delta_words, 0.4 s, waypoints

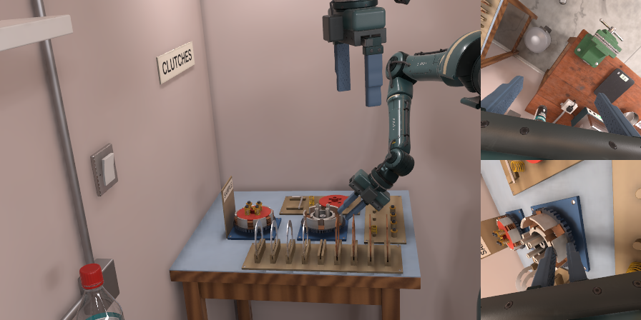R 233 673 1489, -69 71 16, 69 71 -15, 18. L 158 187 850, 0 100 0, 18 0 -98, 110. Base. Camera 724, -3 31 95, 100 9 0

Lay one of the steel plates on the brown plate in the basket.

R right 5 up 6 near 1 close 1 L right 0
